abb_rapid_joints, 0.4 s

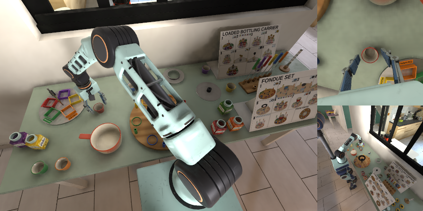R joints -24 64 20 70 -24 50 12, 535 348 45, 0 -1 -100, -59 81 -1, 78. Torso joints 405. Base. Camera -11 118 750, 55 -13 -83, -23 -97 0
MoveAbsJ [-23.6,64.1,19.6,70.4,-23.8,49.8,12.4], vmax, fine, tool0;
g_MoveTo 77.7;
Set_torso [405.4];
Set_base [0.0,0.0,0.0];

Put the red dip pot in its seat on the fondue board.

MoveAbsJ [-23.6,64.2,19.6,70.2,-23.8,49.9,12.3], vmax, fine, tool0;
g_MoveTo 37.7;
Set_base [0.0,-0.2,0.0];
